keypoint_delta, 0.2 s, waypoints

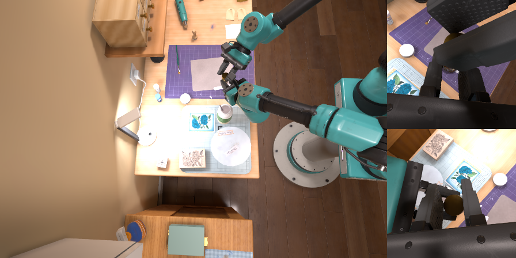R 66 777 416, -53 62 -58, -73 1 68, 27. L 77 828 407, -46 46 76, 86 -1 52, 23. Camera 1118, -7 97 25, 100 7 0

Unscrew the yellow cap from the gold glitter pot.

R489500509505500502541500460 L486500494507500498544500527
